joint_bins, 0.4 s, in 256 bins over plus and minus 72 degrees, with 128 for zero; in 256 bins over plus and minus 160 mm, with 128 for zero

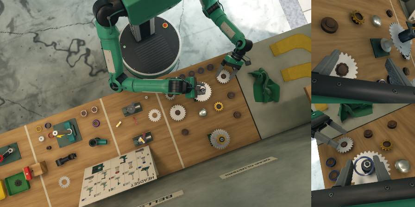R joints 41 19 -42 106 -126 70 -9, 608 37 169, 34 70 -63, 90 -44 -1, 42. L joints 13 19 1 108 -120 81 -9, 599 215 87, 46 -67 -58, -51 -73 45, 98. Torso joints 664. Base. Camera 652 -290 1457, -8 4 -100, 48 88 0

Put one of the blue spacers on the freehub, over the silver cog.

127 127 127 124 127 125 125 74 119 132 125 139 109 116 119 236 128 128 128 128
